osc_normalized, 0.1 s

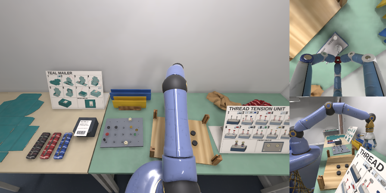R 599 -274 119, -1 0 -100, 99 -10 -1, 16, tips 0 -16 132, 14 8 132, -14 8 132. Base. Camera 18 125 789, 69 -22 -69, -31 -95 0

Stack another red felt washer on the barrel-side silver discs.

[-0.003, 0.004, -0.036, 0.000, 0.000, 0.000, 0.99, 0.000, 0.000, 0.000, 0.000, 0.000, 0.000, 0.000, 0.000, 0.000, 0.000, 0.000, 0.000]
